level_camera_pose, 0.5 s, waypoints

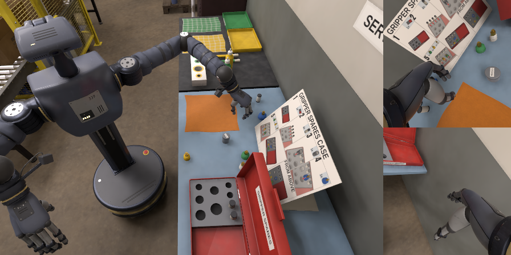R -416 641 166, 0 100 0, 60 0 -80, 96, tips 15 -12 123, 21 106 124, 4 106 125, -13 107 122, -28 104 102. L 206 788 709, 0 100 -1, -87 0 49, 37, tips 15 -21 125, 24 -72 125, 6 -73 126, -10 -40 66, -22 -39 60. Base. Camera 880, -3 78 63, 100 4 0
R396660291500600500560500420096t500500500i500500500m500500500r500500500l500500500 L551697427500600499413500549037t500500500i500500500m500500500r500500500l500500500 B500500500

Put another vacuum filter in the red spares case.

L573699467500600500411500546037i500501500
